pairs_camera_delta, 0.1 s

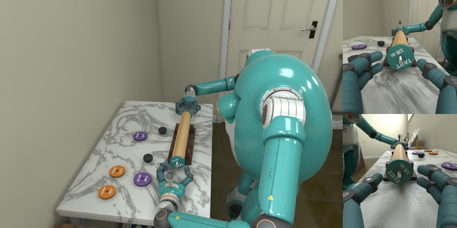R 78 -14 1328, -15 51 -84, -99 -6 14, 58, tips 0 -38 146, 12 37 147, -12 37 147. L 17 199 975, 14 -51 85, 99 7 -13, 58, tips 0 38 146, 12 -37 146, -12 -37 146. Base. Camera 721, -3 -86 -51

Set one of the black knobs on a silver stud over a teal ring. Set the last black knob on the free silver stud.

R: position x=-12 y=-25 z=-6 rotation rx=+8.1 ry=-5.1 rz=+6.2 grip=-10 thumb thumb_x=+0 thumb_y=+4 thumb_z=+0 index index_x=+0 index_y=-4 index_z=+0 middle middle_x=+0 middle_y=-4 middle_z=+0 | L: position x=-10 y=-9 z=-13 rotation rx=-5.3 ry=-3.7 rz=+8.6 grip=-9 thumb thumb_x=+0 thumb_y=-4 thumb_z=+0 index index_x=+0 index_y=+4 index_z=+0 middle middle_x=+0 middle_y=+4 middle_z=+0
